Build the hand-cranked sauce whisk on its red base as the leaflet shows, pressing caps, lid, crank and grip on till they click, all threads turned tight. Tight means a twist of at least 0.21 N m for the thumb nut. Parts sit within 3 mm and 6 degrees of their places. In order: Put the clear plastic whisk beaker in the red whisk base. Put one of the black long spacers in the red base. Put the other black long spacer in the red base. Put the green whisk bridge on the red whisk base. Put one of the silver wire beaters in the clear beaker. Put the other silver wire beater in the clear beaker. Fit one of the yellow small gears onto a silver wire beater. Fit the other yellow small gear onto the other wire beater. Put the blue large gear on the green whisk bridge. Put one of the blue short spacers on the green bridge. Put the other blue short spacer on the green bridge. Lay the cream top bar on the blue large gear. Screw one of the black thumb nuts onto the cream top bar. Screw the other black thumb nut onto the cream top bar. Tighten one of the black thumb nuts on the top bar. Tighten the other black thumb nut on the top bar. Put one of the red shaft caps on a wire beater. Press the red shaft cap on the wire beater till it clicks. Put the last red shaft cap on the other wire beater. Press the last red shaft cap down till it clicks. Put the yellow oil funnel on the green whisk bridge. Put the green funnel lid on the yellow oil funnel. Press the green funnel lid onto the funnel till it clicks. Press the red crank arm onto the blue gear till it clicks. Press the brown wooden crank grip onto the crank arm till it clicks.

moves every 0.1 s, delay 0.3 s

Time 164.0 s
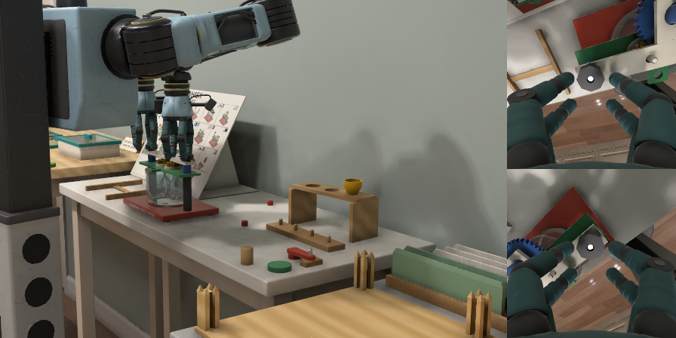C510 R453563678501600498510498401038t519473631i519527631m481526631r481473631e507488629 L429563716500600502547502412038t518527631i519473631m481473631r481527631e360489742

R508499491500432500500 L510499495500431500500e514496500
R509499493500431500500 L511499497500431500500
R510500495500431500500 L511499500500431500500
R511500497500431500500 L510499502500431500500
R511500500500431500500 L509499504500431500500
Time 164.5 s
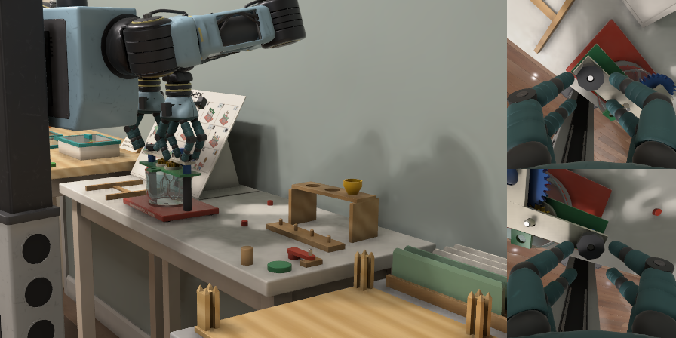C510 R456563675502600500591498459038t519473631i519527631m481526631r481473631e510489625 L433563714498600501600502498038t518527631i519473631m481473631r481527631e366487743

R510499502500431500500 L508499506501432500500e506497499
R509499504500431500500e503501495 L506500508501432500500e503496499
R508499506500432500500e502500497 L504500509500432500500e500497499
R506500508500432500500 L502500510500431500500e497499500
R504500509500431500500 L500499510500431500500e495500500
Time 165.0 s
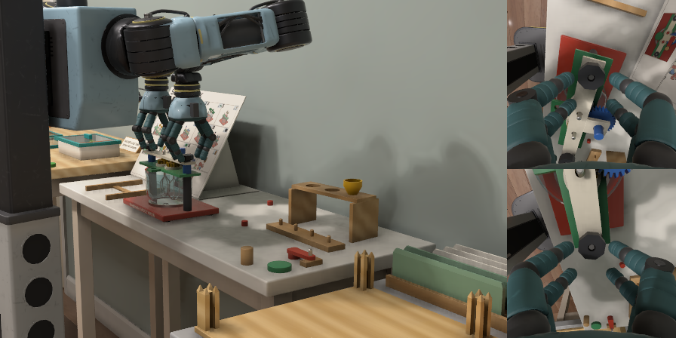C510 R461563675501600502580498560038t519473631i519527631m481526631r481473631e513491621 L437563717498600499551502586038t518527631i519473631m481473631r481527631e369486743

R502500510500431500500 L497499510500431500500e492500500
R500499509501435500500 L496499509500435500500e491500500
R499499506501455500500 L496499505500455500500e493501500
R499500502500477500500 Le497501500
hold
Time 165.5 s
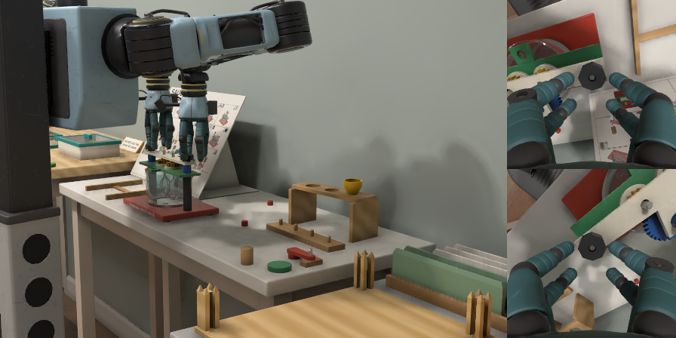C510 R463563680499600502488498599038t519473631i519527631m481526631r481473631e512492622 L437563721500600497451502587038t518527631i519473631m481473631r481527631e366486742

L500500499
L500500499
L500500499500500500500
hold
hold
R500500499
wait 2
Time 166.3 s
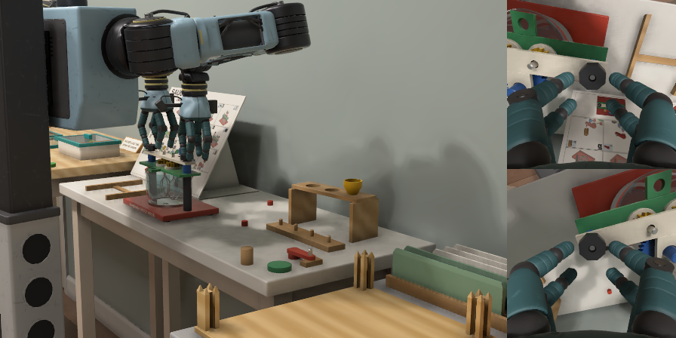C510 R463563680498600501468498595038t519473631i519527631m481526631r481473631e512492623 L436563722501600497435503576038t518527631i519473631m481473631r481527631e365486742

hold
Rt500510500i500494499m500495500r500505500 Lt500495500i500510500m500505500r500495500
hold
Rt500505500i500494500r500505500 Lt500495500i500505500m500505500r500495500
Rt500499500i500495500m500496500r500505500 Lt500495500i500501500m500505500r500495500
Ri500501500m500496500r500505500 Lt500499500m500505500r500495500
Ri500501500m500496500 Lt500495498i500508498m500507498r500493498
Rt500512496i500484495m500487495r500513495 Lt500485494i500524490m500520491r500479491
Rt500521491i500469486m500473487r500526487 Lt500476489i500537480m500532482r500468482
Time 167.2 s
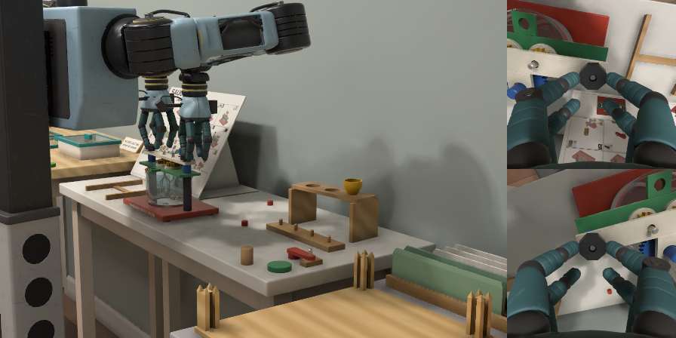C510 R463563680498600501468498595027t519479631i519522631m481521631r481480631e512492623 L436563722501600497435502576027t518522632i519479631m481479631r481520631e365486742

Rt500528487i500460477m500466479r500534479 Lt500474487i500539476m500531480r500469480
Rt500526487m500475484r500525484 Lt500473487i500540476m500522486r500478485
R500499497501513500500t500525488i500462478m500480487r500520487 L501498497501513500500t500474488i500539477m500521487r500479487
R500499493501535500500t500524489i500463480m500481489r500519489 L503498493501535500500
R500499490500555500500t500523490i500464481m500482490r500518489 L503499490500555500500t500475489i500538478e510499500
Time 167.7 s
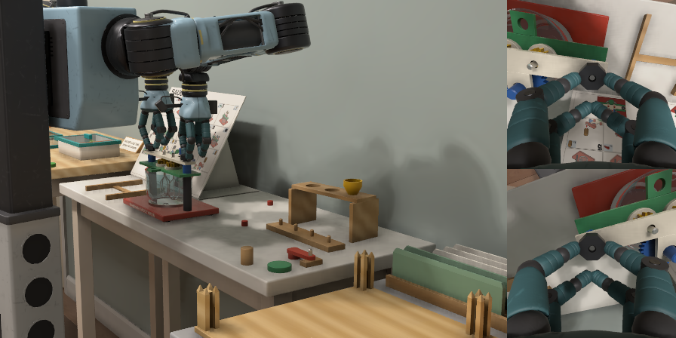C510 R463563680498600501468498595023t519481630i519520631m481505625r481495625e512492623 L436563722501600497435503576022t518520630i519481631m481495625r481505625e365486742

R498499489500565500500i500465482m500483490r500517490 L503499488500565500500m500520488r500480487e511499500
R496499489500568500500m500483490 L501499488500568500500e509499500
R494499489500568500500t500522491i500466483m500484491r500516491 L498498488500569500500t500476490i500537479m500519488r500481488e507500500
R492499491500568500500i500467483 L496498488500569500500i500536480m500519489e504501500
R491499493500568500500t500521491m500485491r500515491 L494499489500569500500t500477490m500518489r500482489e502501500
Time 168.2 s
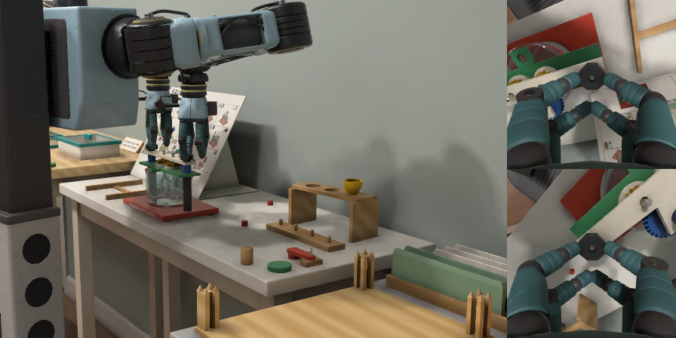C510 R463563677500600502532498595023t519481630i519520631m481505626r481495626e513491621 L437563719499600498494502600022t518520630i519481631m481495626r481505626e368486743

R490499495500569500500t500521492i500468485m500486492 L492499491501569500500e499501500
R489499496500569500500t500520492r500514492 L491498493501569500500e497501500
R489499499500569500500 L490498495500569500500t500478491i500535481m500517490r500483490e494502500
R490499501500568500500i500469486m500487493r500513493 L490498497500569500500e492502500
R490499503501568500500t500519492i500470486m500488493 L490498499500569500500e490503500
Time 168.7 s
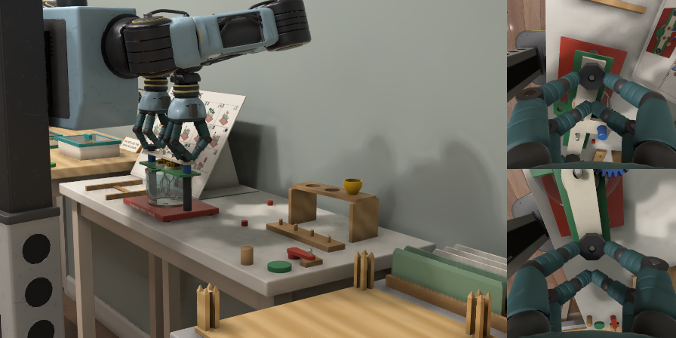C510 R459563674502600501598498519023t519481630i519521631m481505626r481495626e511490623 L435563715498600500585502553023t518520630i519481631m481495626r481505626e368486743

R491499505501568500500t500519493m500488494r500512494 L490499502500569500500e487503500
R493499506501569500500t500518493i500471487m500489494 L491499504500569500500m500516490e486503500
R495499507500569500500 L492498506500569499500t500479492i500534482m500516491r500484491e485503499
R497499508500569500500i500472487r500511494 L494498507500569499500e486503499
R499499509500568500500i500473488m500490495 L496498508500569499500e486503499
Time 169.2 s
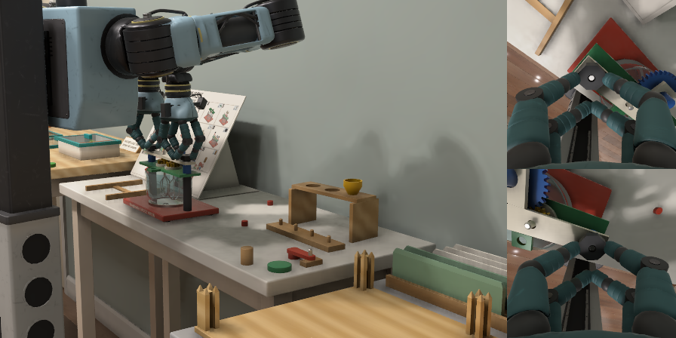C510 R454563676502600499565498424023t519481630i519521631m481506626r481495626e509490628 L430563715498600501588502452023t518520630i519480631m481495626r481505626e363488743

R501499508500568500500t500517494r500510495 L498498509501569500500e491503499
R503499508500568500500 L501498509501569500500t500481492i500532484m500514492r500486492e491502500
R505499507501569500500 L503498509500569500500t500481493m500513493e495502500
R507499506501569500500 L505498508500569499500t500482493i500531485m500512493r500487493e496502500
R509499504500569500500t500517494i500475489m500491496r500509495 L507498507500569499500i500530485r500488493e501501500
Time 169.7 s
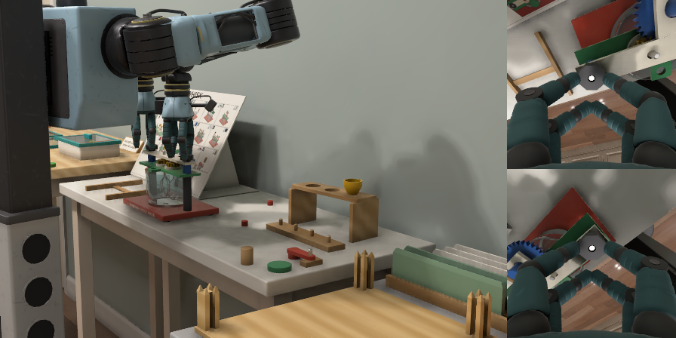C510 R454563681500600497466497406023t519481631i519520631m481506626r481495626e507489630 L428563719500600502501502400023t518520630i519481631m481495626r481505626e357489742

R510499502500569500500m500492496 L509498505500569500500i500530486m500512494e505500501
R510499500500569500500t500516494i500476490r500508496 L510498504500569500500e508500501
R510499498500569500500m500492496 L511498501500569500500e511499501
R508499497500556500500e502492494 L510498500500557500500
R505499497500534500500 L506498499500535500500
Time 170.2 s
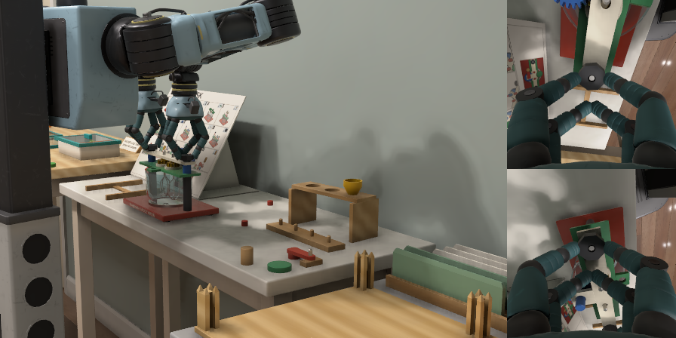C510 R457563684498600499402498483023t518481631i519520631m481506627r481494626e507487629 L430563723502600501414502450023t519520631i519481631m481495626r481505626e358490742

hold
hold
R500499499500502500500
hold
hold
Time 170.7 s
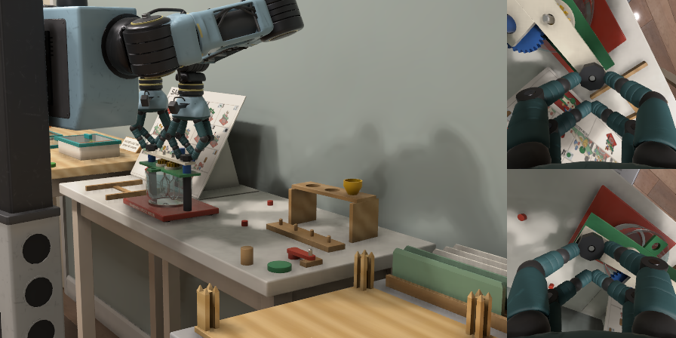C510 R460563683498600500409498541024t517480631i519521631m481506627r481494626e508485627 L433563724502600499400502508024t520521631i519481631m481494626r481505626e360489743

R500498498t501509498i499487496m500496498r500504498 L500497498t499490497i500516494m500506497r500494497
R500496498t500501500i500501500m500499500r500499500 L500495498t500499500i500499500m500499500r500499500
R500492498t500498500i500502500m500502500r500498500 L500491498t500502500i500498500m500498500r500502500
R500487498t500496499i500504499m500504500r500496500 L500486499t500504500i500496500m500496500r500504500
R501479497500498500500t501491499i500507499m500514502r500487502 L502480499500498500500t499508500i500492500m500487502r500514502
R504476496500493500500t502502500i500496500m500511504r500489504 L505477501499492500500t499496500i500502500m500489504r500511504
R508482493501477500500t502507499i500489498m500501502r500499502 L513482504499477501500t499492499i500511498m500499502r500501502
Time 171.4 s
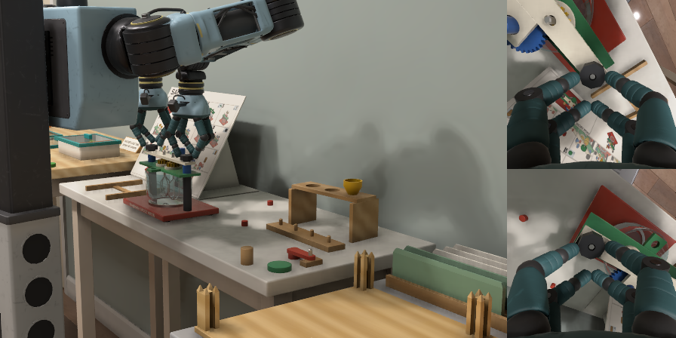C510 R460561683498600500409498542029t517478631i519523631m481508627r481492627e508484627 L433560724502600499400502509028t520523631i519479631m481492627r481508627e360488742

R514492489501460500500t501503500i500496500m500503502r500497502 L520491507500463501500t499496500i500505500m500497503r500503503
R517501486501448500500t500502500i500499500 L526498509500453502500t499495498i500508497m500505499r500495499
R519505484501444500500t500509498i500486496m500488496r500512496 L528500510500449501500t500499500i500499500m500496501r500504501e529493499
R518508484501444499500t500502501i500499501m500502501r500498501 L528500510501449501500
R517509484501444499500t500505498i500490497m500492497r500508497 L526501510501451500500
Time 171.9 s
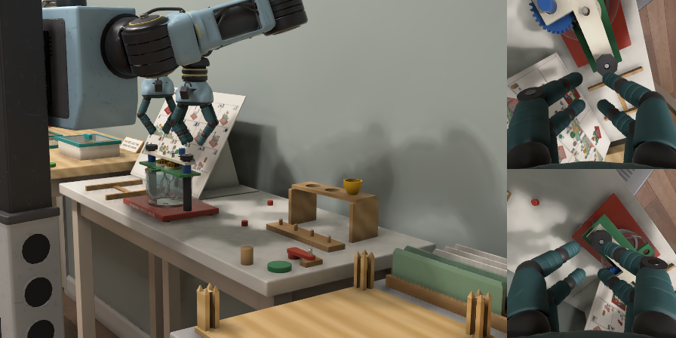C510 R464555680498600500400498502025t519479630i519520631m481517630r481483630e511483621 L439554726501600499404501471021t519520631i519483631m481484630r481516630e365486742

R516510485500443499500t500497501i500506501m500508502r500492502 L519507507501463500500i500498501
R516512486500443499500i500505501 L512512504501476500500
R515514487500443499500e506508486 L505511502501489500500
R515515487501444500500e506507484
R514516488501444500500
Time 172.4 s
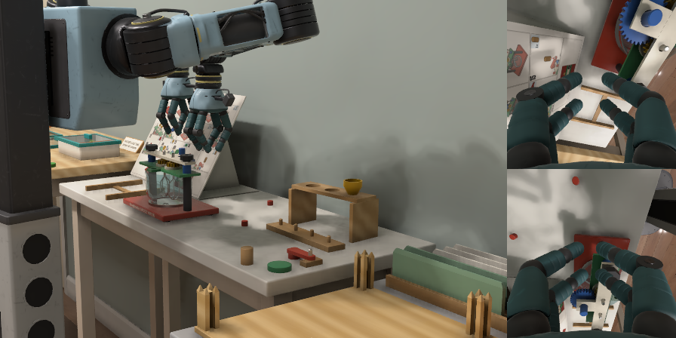C510 R472559674498600500434499425017t519482630i519516630m481516630r481484630e516488612 L450557731500600500442500419021t519519631i519481631m481481631r481519631e376485742

R514517488501444500500
R513517488501443499500
R514517488501443499500
R514517488500443499500e503506488
R514517488500444499500e503505487
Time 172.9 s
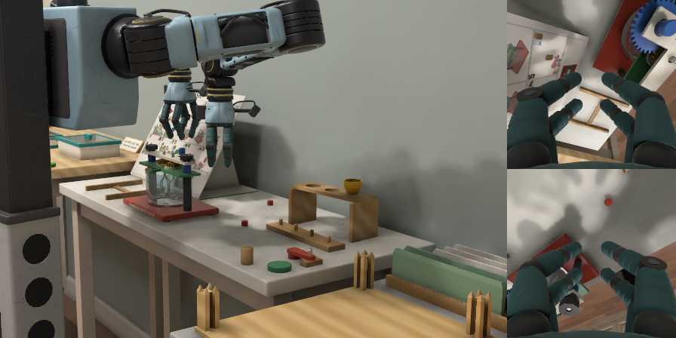C510 R479567669499600500515500401021t519481631i519519631m481519631r481481631e518492606 L450558731500600500445500417022t519519631i519481631m481481631r481519631e376485742

R513517488500444500500e502505489
R513517488501444500500e502506487
R513517488501443500500e502505487
R514517488501443499500
R514517488500443499500
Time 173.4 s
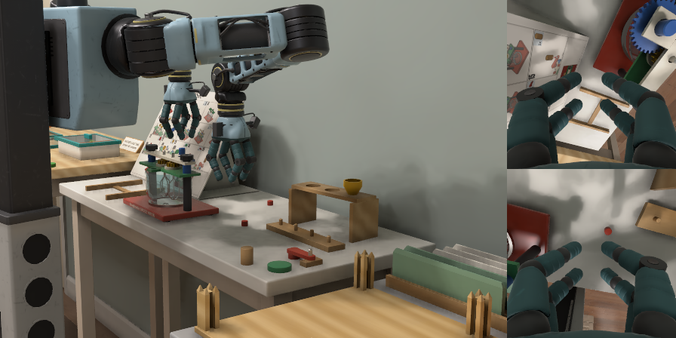C510 R486575664500600500585500448021t519481631i519519631m481519631r481481631e519495600 L450558731500600500445500417022t519519631i519481631m481481631r481519631e376485742

R514518488500444499500
R513517489500444500500
R512518489500446500500
R510519491500457500500e500503497
R506521494500472500500
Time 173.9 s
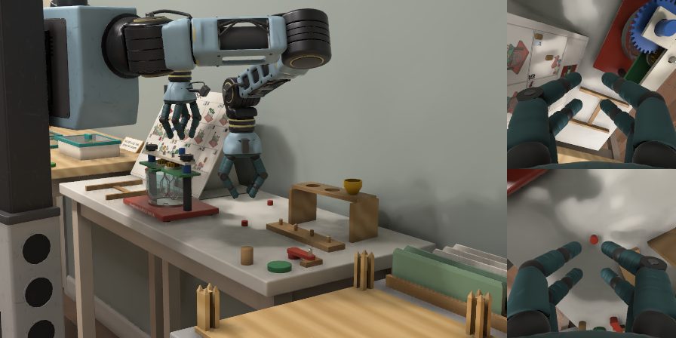C510 R492583659500600500595500532021t519481631i519519631m481519631r481481631e520498594 L450558731500600500445500417022t519519631i519481631m481481631r481519631e376485742

R503515497500486500500
hold
hold
hold
hold
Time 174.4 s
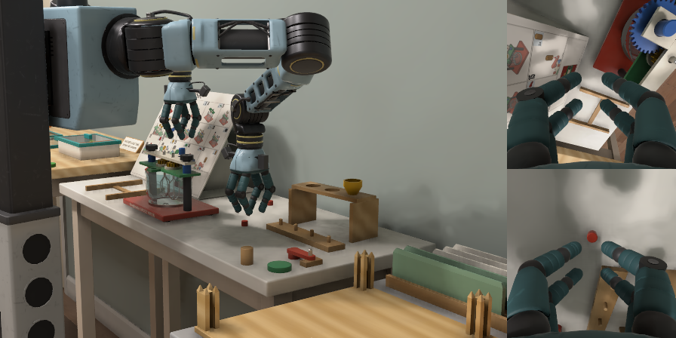C510 R495590657500600500573500568021t519481631i519519631m481519631r481481631e520499594 L450558731500600500445500417022t519519631i519481631m481481631r481519631e376485742

hold
hold
R499500500 L499500500
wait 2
R499499500
L499500499
hold
R499504499
R499513500
R499520500
R500521500
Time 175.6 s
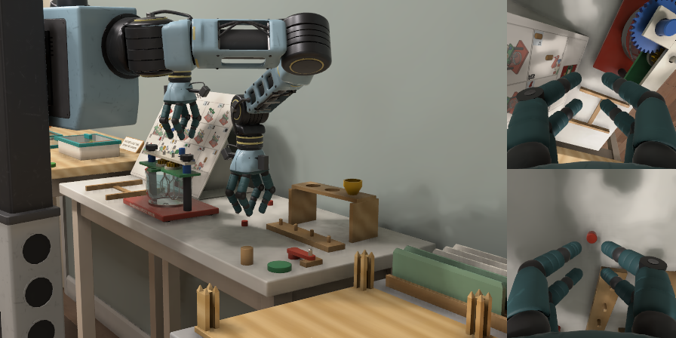C510 R495590657500600500573500568021t519481631i519519631m481519631r481481631e520499594 L450558731500600500445500417022t519519631i519481631m481481631r481519631e376485742

R500516499t500504500i500496500m500496500r500504500
R500508499
Ri500496500r500504500
Rt500504500i500496500m500496500r500504500
Rt500504500i500496500m500496500r500504500
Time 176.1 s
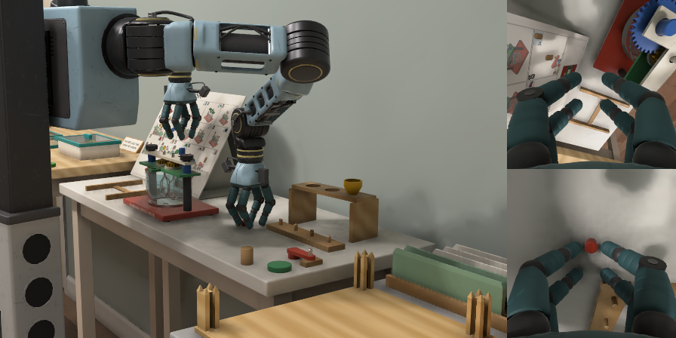C510 R495598657500600500573500568016t519484631i519517631m481517631r481483631e520503596 L450558731500600500445500417022t519519631i519481631m481481631r481519631e376485742

Rt500499500i500501500m500496500r500504500
Ri500501500m500496500r500504500
Rm500496500r500504500
Rm500496500r500504500
Rm500496500r500504500
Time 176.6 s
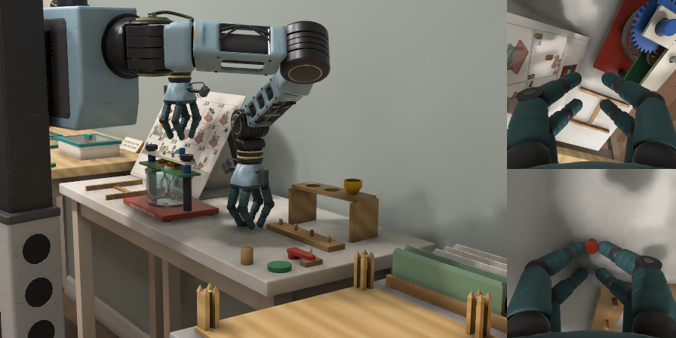C510 R495598657500600500573500568014t519485631i519515631m481512631r481489631e520503596 L450558731500600500445500417022t519519631i519481631m481481631r481519631e376485742

Rm500496500r500504500
Rm500496500r500504500
Rt500502500i500496499m500497499r500503499
Rt500504499i500493498m500494497r500506497
R499498500t500504500i500496500m500497500r500503500
R499494499t500501500i500498500m500497499r500503499
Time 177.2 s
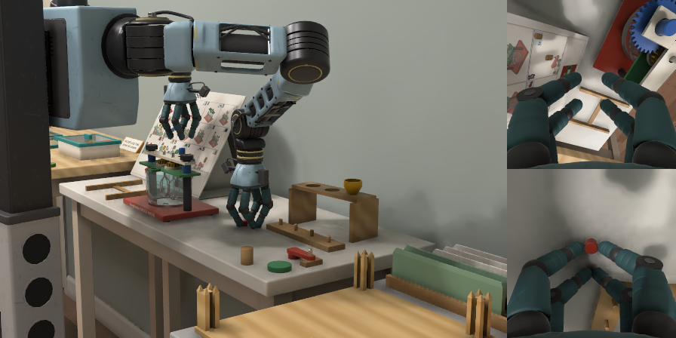C510 R495598657500600500573500568015t519485631i519516631m481507631r481493631e520503596 L450558731500600500445500417022t519519631i519481631m481481631r481519631e376485742

R498484500t500503499i500495498m500493497r500507497
R497470501i500494497
R491458506500501500500t500504498i500493497m500492497r500508497
R480451514500503500500
R469448522500504500500i500494498e497477522
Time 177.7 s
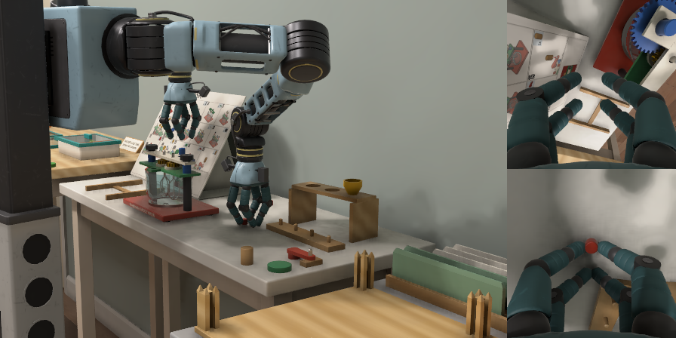C510 R495596657500600500573500568012t518486631i519514631m481506631r481494631e520502596 L450558731500600500445500417022t519519631i519481631m481481631r481519631e376485742

R462446527500505500500t500504499
R459445529500506500500
R456446531500506500500
R453453533499506500500
R448463537499506500500e477482555
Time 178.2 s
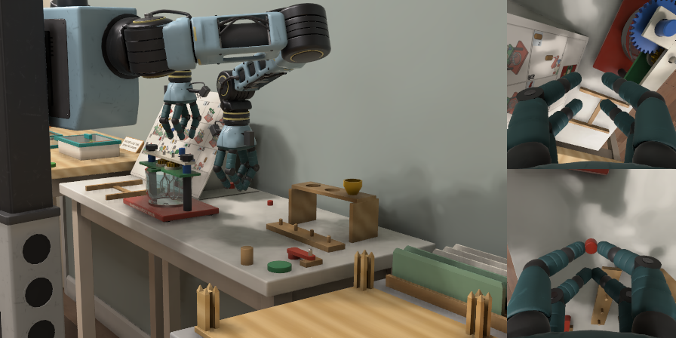C510 R486575664500600501576499565011t518486630i519513631m481506631r481494631e519493600 L450558731500600500445500417022t519519631i519481631m481481631r481519631e376485742

R446474538500505501500e473486555
R448483536501505501500
R458492529501504501500
R471502519
R484509510
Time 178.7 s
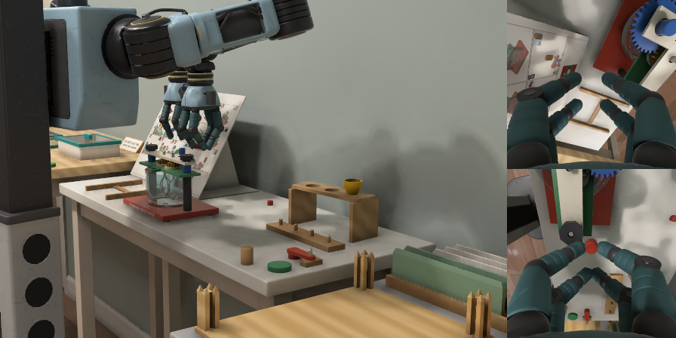C510 R463555681501600500582500557011t518486631i519513631m481506631r481494631e508483626 L450558731500600500445500417022t519519631i519481631m481481631r481519631e376485742

R493514504
R498513500
hold
hold
R500500499
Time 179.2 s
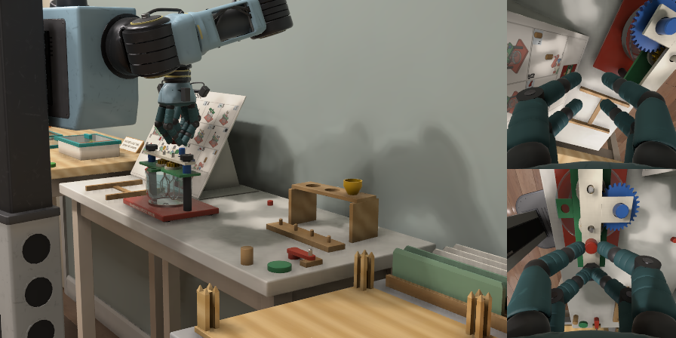C510 R452557688500600500584500555011t518486631i519513631m481506631r481494631e503485634 L450558731500600500445500417022t519519631i519481631m481481631r481519631e376485742

hold
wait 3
R501500498
hold
hold
hold
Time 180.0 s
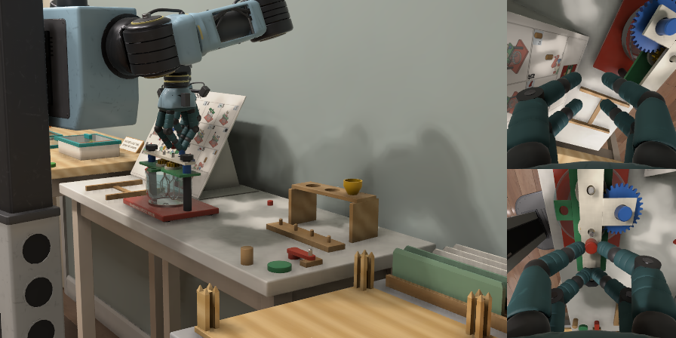C510 R452559688500600500584500555011t519486631i519513631m481506631r481494631e503486634 L450558731500600500445500417022t519519631i519481631m481481631r481519631e376485742

R498501502500501500500
R496502505
R496504505500501501500
R497506502
R499507500
R500507498
